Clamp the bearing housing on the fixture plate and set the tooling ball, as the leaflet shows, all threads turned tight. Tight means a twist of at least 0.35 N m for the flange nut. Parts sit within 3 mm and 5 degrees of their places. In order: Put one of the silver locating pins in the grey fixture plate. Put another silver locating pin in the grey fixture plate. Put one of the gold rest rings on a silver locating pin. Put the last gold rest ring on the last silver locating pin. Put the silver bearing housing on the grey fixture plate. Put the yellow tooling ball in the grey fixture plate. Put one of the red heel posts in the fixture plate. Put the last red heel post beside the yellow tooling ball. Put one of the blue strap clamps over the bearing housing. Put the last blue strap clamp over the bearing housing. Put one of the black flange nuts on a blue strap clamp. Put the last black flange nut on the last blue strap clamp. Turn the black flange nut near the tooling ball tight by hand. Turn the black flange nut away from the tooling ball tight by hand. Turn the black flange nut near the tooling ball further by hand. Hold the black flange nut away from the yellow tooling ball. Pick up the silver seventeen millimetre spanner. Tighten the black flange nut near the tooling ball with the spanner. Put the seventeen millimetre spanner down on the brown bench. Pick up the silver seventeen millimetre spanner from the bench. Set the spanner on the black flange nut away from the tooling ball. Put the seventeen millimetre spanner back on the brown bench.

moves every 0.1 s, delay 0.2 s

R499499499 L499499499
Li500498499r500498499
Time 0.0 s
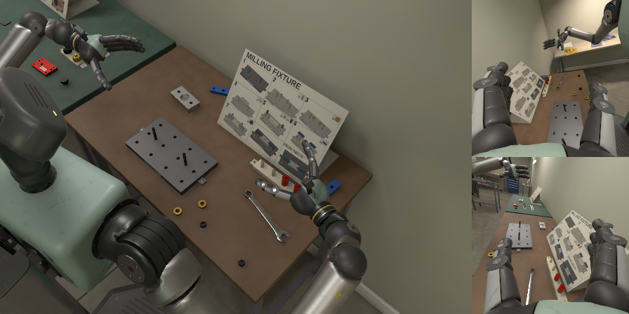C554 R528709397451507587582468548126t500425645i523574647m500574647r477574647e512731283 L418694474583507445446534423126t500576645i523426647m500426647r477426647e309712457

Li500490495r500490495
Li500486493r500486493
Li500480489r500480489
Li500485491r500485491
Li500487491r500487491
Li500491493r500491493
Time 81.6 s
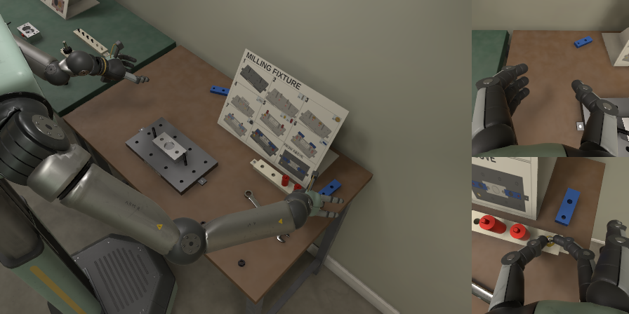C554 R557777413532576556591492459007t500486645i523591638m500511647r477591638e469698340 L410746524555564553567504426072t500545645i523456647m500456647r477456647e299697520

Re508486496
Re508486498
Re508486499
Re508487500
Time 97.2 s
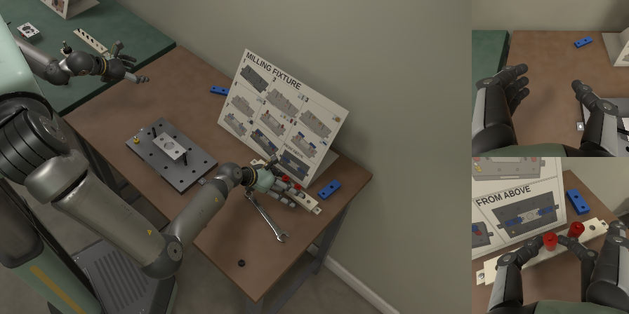C554 R537776432575558532542495410018t500481645i523592638m500517646r477592638e456710337 L410746524555564553567504426072t500545645i523456647m500456647r477456647e299697520

R496482499500498502500i500496503
R491475500500497503500i500495503
R479476502499496504500e502491485
R462482505498493503500i500500499e499492483
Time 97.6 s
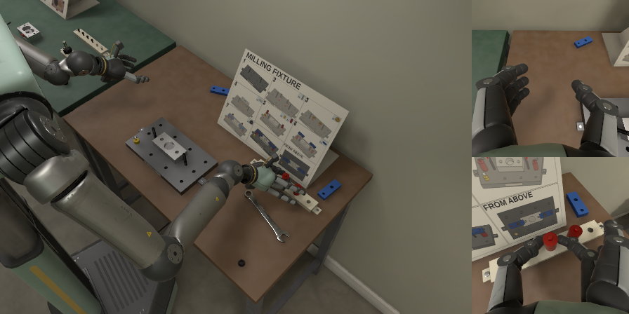C554 R536771432573559534544496411018t500481645i523587641m500517646r477588641e456708333 L410746524555564553567504426072t500545645i523456647m500456647r477456647e299697520

R449488507498491501500i500500499e495494483
R443490508498490500500i500498501e494496484
R440492508499489500500i500495502e494497486
R438494508499488501500e493498488
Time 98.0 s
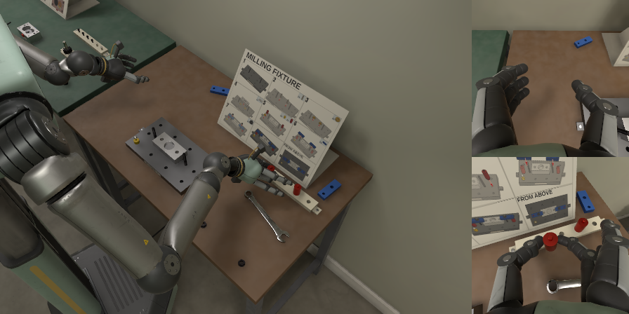C554 R521764434568562539553495415018t500481645i523584642m500517646r477587641e455706327 L410746524555564553567504426072t500545645i523456647m500456647r477456647e299696520

R439497508500488500500e491501491
R439499509501488500500i500498501e490504494
R441502507501488500500e489506496
R443503507501488499500e488508497
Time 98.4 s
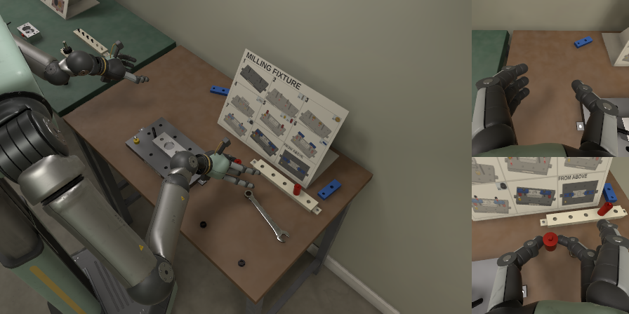C554 R494762437560563549567494426018t500481645i523579644m500517646r477587641e452705322 L410746524555564553567504426072t500545645i523456647m500456647r477456647e299696520

R450504506502489499500e487509499
R458505505502491499500e488508500
R471507503502494498500
R484512501504497497500
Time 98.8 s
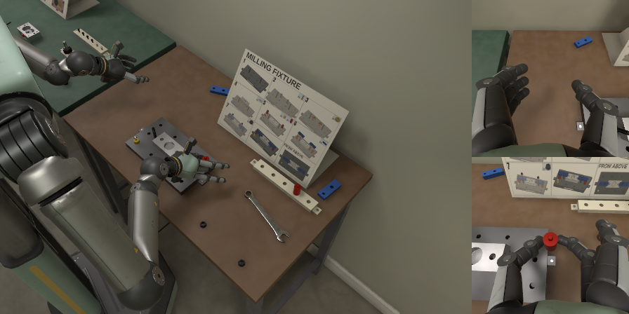C554 R470763441551562560579495438018t500481645i523578645m500517646r477587641e447708320 L410746524555564553567504426072t500545645i523456647m500456647r477456647e299697520

R493512500504498497500
R498509499502499499500
R500505499
R500503499
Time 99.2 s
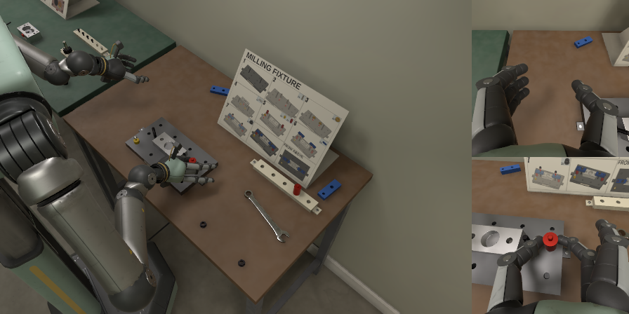C554 R461767442549557565582494443018t500481645i523578645m500517646r477587641e443711320 L410746524555564553567504426072t500545645i523456647m500456647r477456647e299697520

R499501500
R499501500
hold
hold
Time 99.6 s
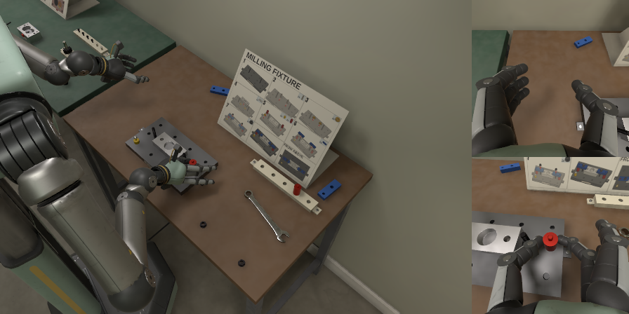C554 R461769442549557566582495443018t500481645i523578645m500517646r477587641e442711321 L410746524555564553567504426072t500545645i523456647m500456647r477456647e299697520

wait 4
R499500499
R498502499499500500500
R498503499
R499503500
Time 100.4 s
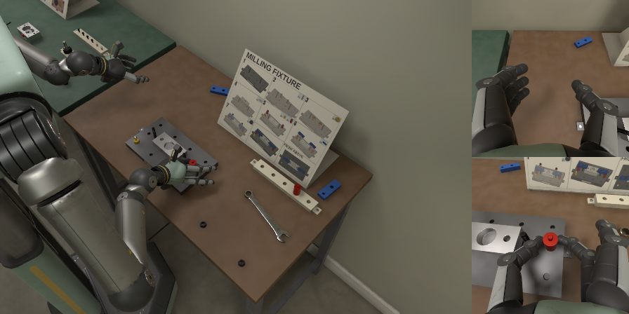C554 R461770442549557566582495443018t500481645i523578645m500517646r477587641e442711321 L410746524555564553567504426072t500545645i523456647m500456647r477456647e299697520

R500503500
R500503499
R499502499
R499502499
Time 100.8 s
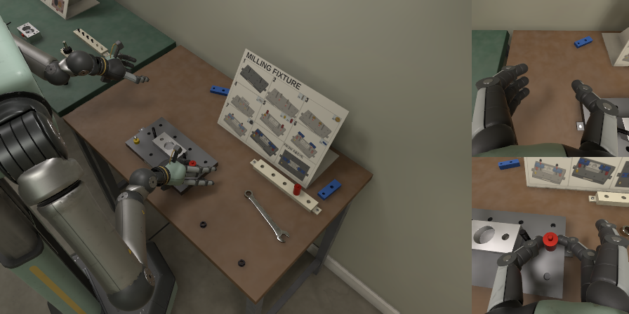C554 R461772442549558565582495443018t500481645i523578645m500517646r477587641e442712321 L410746524555564553567504426072t500545645i523456647m500456647r477456647e299697520

hold
hold
R499500499
hold
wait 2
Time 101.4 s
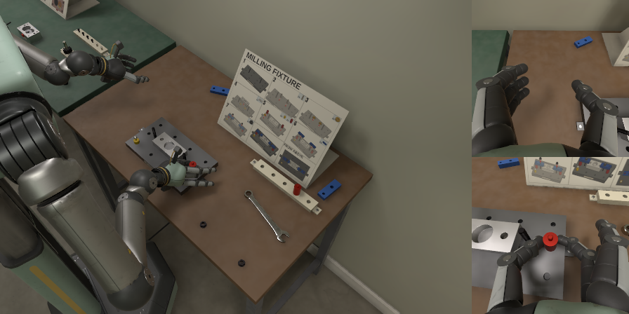C554 R461773442549558565582495443018t500481645i523578645m500517646r477587641e441712322 L410746524555564553567504426072t500545645i523456647m500456647r477456647e299697520

hold
R500502499
R500505499t500508497m500488496
R499505499t500503499m500496499
R499503499t500499500m500501500
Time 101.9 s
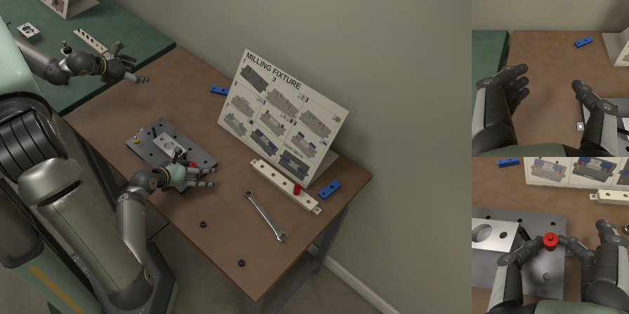C554 R461774442549558565582495443018t500481645i523578645m500517646r477587641e441713322 L410746524555564553567504426072t500545645i523456647m500456647r477456647e299697520

hold
Rt500499500
Rt500499500m500501500
Rt500497500m500503500
Rt500493500i500508496m500507500r500505497
Rt500493500i500516491m500506500r500508494
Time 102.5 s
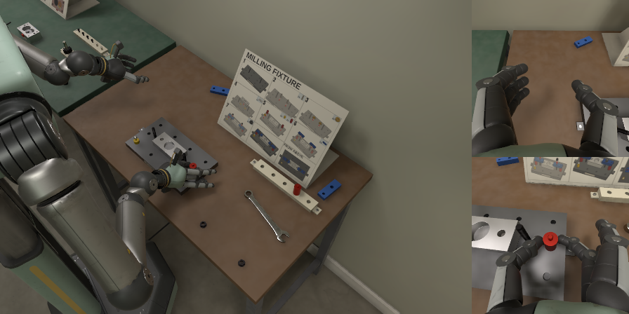C554 R461775442549558565582495443022t500479645i523578645m500519646r477587641e441713322 L410746524555564553567504426072t500545645i523456647m500456647r477456647e299697520

Rt500495500i500516490r500511492
R500498499i500515490r500511492
R500491499499500501500i500511492r500508493
R501483499498501502500
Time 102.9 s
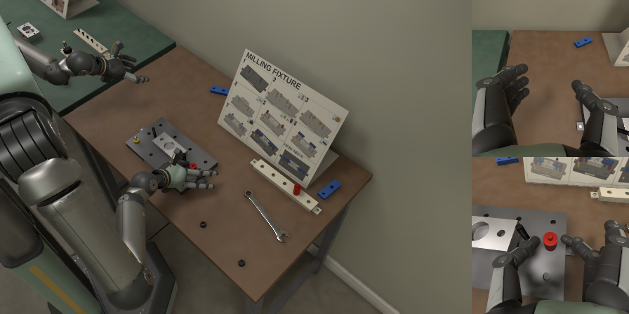C554 R461775442549558565582495443035t500473645i523591638m500525647r477594637e441713322 L410746524555564553567504426072t500545645i523456647m500456647r477456647e299697520

R507478498497502502500i500504497r500504496e511492498
R517477496497504502500r500504496e515489497
R532481492498507501500r500504496e515487496
R544487488498509500500e515487496
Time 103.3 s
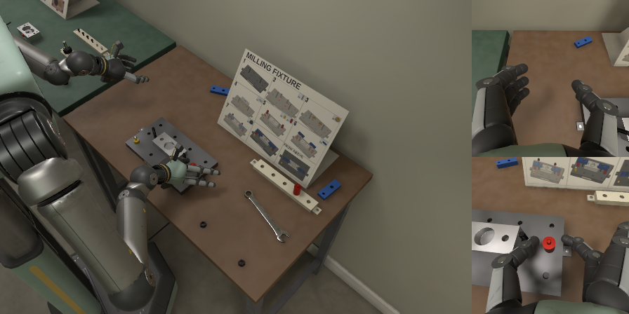C554 R462769442549561563581495442036t500472645i523602630m500526647r477598633e443711321 L410746524555564553567504426072t500545645i523456647m500456647r477456647e299696520

R550490487498510500500i500502498e515487497
R554490486498511500500e514488498
R555491485499512500500e513489499
R555492486499511501500r500504496
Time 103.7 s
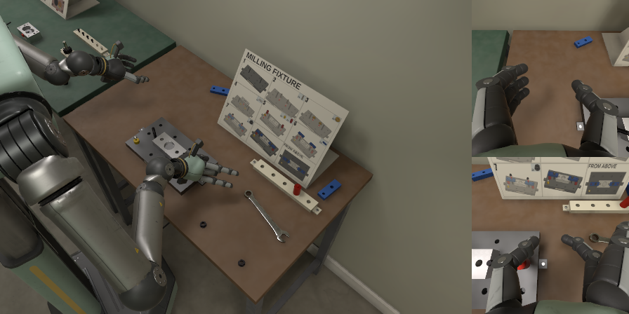C554 R481763438555563554574494433036t500472645i523601631m500526647r477598633e450705320 L410746524555564553567504426072t500545645i523456647m500456647r477456647e299696520

R556494486499511501500
R556496485499511501500
R555499485499510502500
R555500486500509502500r500504496e497513514
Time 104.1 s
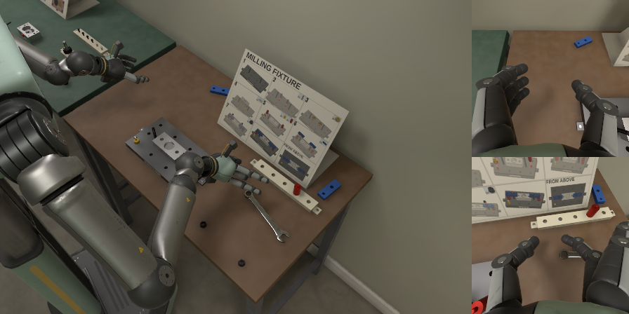C554 R506760431563564543561493421036t500472645i523601631m500526647r477598633e455701320 L410746524555564553567504426072t500545645i523456647m500456647r477456647e299697520

R551501487500508502500e491519518
R544502487499507502500e492519522
R539502489499507502500e499513521
R530505492500506502500
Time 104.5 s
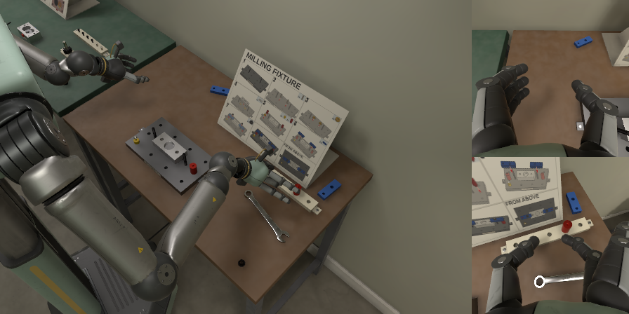C554 R530760426567567534549494413036t500472645i523601631m500526647r477597634e454706325 L410746524555564553567504426072t500545645i523456647m500456647r477456647e299696520

R519507495499503503500r500504497
R507510498499501505500
R501506499
R499501499r500504496
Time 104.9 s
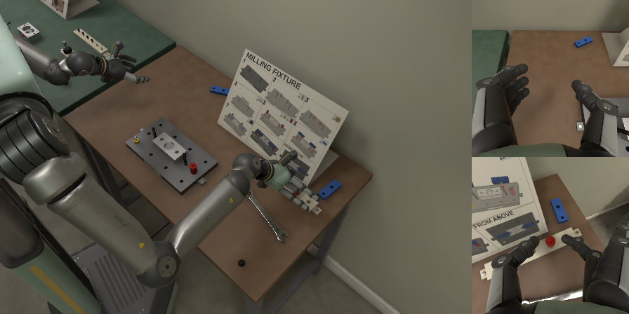C554 R544763422566570527543495410036t500472645i523601631m500526647r477597634e454710333 L410746524555564553567504426072t500545645i523456647m500456647r477456647e299697520

R499499499499500500500
R499499499r500504497
Rr500503498
Rr500504497
